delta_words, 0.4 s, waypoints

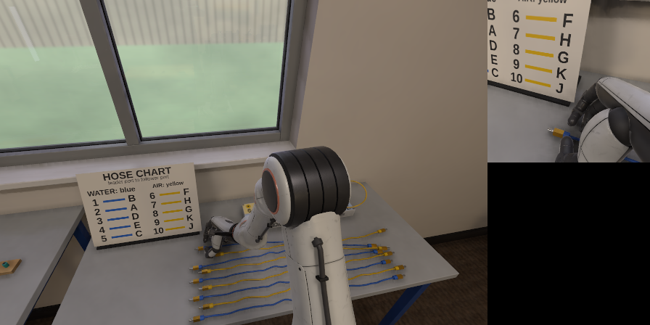R -150 761 541, -52 85 -12, -22 1 98, 10, tips 24 44 154, 25 90 157, 9 62 105, -14 57 94, -30 56 84. Base. Camera 774, 0 56 83, 100 0 0

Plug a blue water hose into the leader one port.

R left 2 down 10 tipaway 0 close 1t500500500i500499500m500500500r500500500l500500500 B500500500
